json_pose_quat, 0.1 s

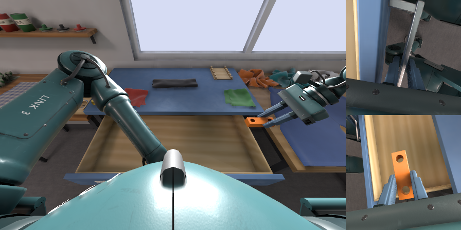R 355 -317 901, 1 57 -82, 100 0 2, 27. L 163 14 723, -10 1 -100, -100 1 10, 17. Base. Head 0 49. Camera 107 0 1212, 66 0 -75, 0 -100 0
{"right": {"position": [0.355, -0.317, 0.901], "rotation": [0.207, -0.672, -0.677, -0.217], "gripper": 0.027}, "left": {"position": [0.163, 0.014, 0.723], "rotation": [0.030, 0.702, -0.710, -0.039], "gripper": 0.017}, "base": [0.000, 0.000, 0.000], "head": [0.002, 0.851]}

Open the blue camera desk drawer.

{"right": {"position": [0.361, -0.310, 0.898], "gripper": 0.001}, "left": {"position": [0.164, 0.014, 0.723], "rotation": [0.039, 0.698, -0.713, -0.047], "gripper": 0.028}}
